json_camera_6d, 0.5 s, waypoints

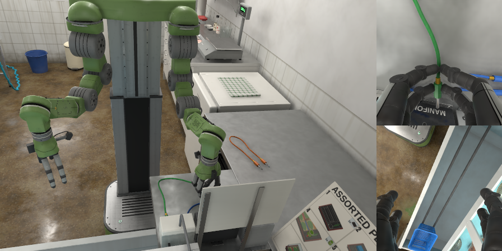R -491 159 977, -8 83 56, 62 48 -62, 126, tips 18 -74 147, 18 74 147, -18 74 147, -18 -74 147. L 65 255 1050, -7 85 53, 89 -19 42, 0, tips 19 7 145, 18 -8 144, -18 -14 146, -18 10 145. Base. Camera 1694, 8 -83 -55
{"right": {"position": [-0.491, 0.159, 0.977], "rotation": [0.783, -0.292, 0.550, 0.617, 0.481, -0.623], "gripper": 0.126, "thumb": [0.018, -0.074, 0.147], "index": [0.018, 0.074, 0.147], "middle": [-0.018, 0.074, 0.147], "ring": [-0.018, -0.074, 0.147]}, "left": {"position": [0.065, 0.255, 1.050], "rotation": [-0.453, -0.496, 0.741, 0.889, -0.190, 0.416], "gripper": 0.000, "thumb": [0.019, 0.007, 0.145], "index": [0.018, -0.008, 0.144], "middle": [-0.018, -0.014, 0.146], "ring": [-0.018, 0.010, 0.145]}, "base": [0.000, 0.000, 0.000]}

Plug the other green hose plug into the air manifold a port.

{"right": {"position": [-0.491, 0.159, 0.977], "rotation": [0.783, -0.292, 0.549, 0.617, 0.481, -0.623], "gripper": 0.126, "thumb": [0.018, -0.074, 0.147], "index": [0.018, 0.074, 0.147], "middle": [-0.018, 0.074, 0.147], "ring": [-0.018, -0.074, 0.147]}, "left": {"position": [0.076, 0.274, 1.023], "rotation": [-0.207, -0.514, 0.832, 0.975, -0.041, 0.217], "gripper": 0.000, "thumb": [0.019, -0.023, 0.123], "index": [0.018, 0.033, 0.111], "middle": [-0.018, 0.033, 0.110], "ring": [-0.018, -0.036, 0.109]}, "base": [0.000, 0.000, 0.000]}
